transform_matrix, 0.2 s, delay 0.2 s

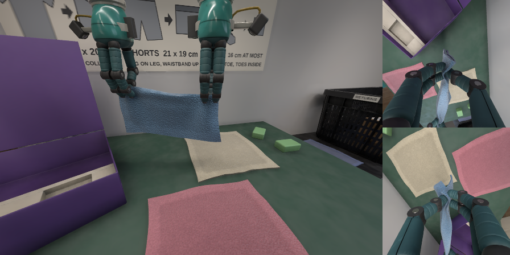R 489 -42 220, 7 -1 -100, -99 14 -7, 0, tips 0 -6 146, 12 10 146, -12 11 147. L 520 148 224, 8 -1 -100, 99 -11 8, 0, tips 0 5 144, 12 -9 146, -12 -10 146. Base. Head 0 24. Camera 201 0 270, 91 0 -41, 0 -100 0
right matrix: -0.142 -0.988 0.068 0.489 -0.990 0.141 -0.012 -0.042 0.002 -0.069 -0.998 0.220; gripper: 0.000; thumb: 0.000 -0.006 0.146; index: 0.012 0.010 0.146; middle: -0.012 0.011 0.147
left matrix: 0.113 0.991 0.075 0.520 0.994 -0.113 -0.010 0.148 -0.002 0.076 -0.997 0.224; gripper: 0.000; thumb: 0.000 0.005 0.144; index: 0.012 -0.009 0.146; middle: -0.012 -0.010 0.146
base: 0.000 0.000 0.000
head: -0.001 0.420

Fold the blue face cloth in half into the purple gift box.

right matrix: -0.141 -0.988 0.070 0.488 -0.990 0.140 -0.011 -0.042 0.001 -0.071 -0.997 0.220; thumb: 0.000 0.017 0.132; index: 0.012 -0.005 0.139; middle: -0.012 -0.008 0.138
left matrix: 0.112 0.991 0.075 0.520 0.994 -0.112 -0.009 0.148 0.000 0.075 -0.997 0.224; thumb: 0.000 -0.015 0.132; index: 0.012 0.008 0.138; middle: -0.012 0.007 0.138
base: -0.003 0.019 0.233
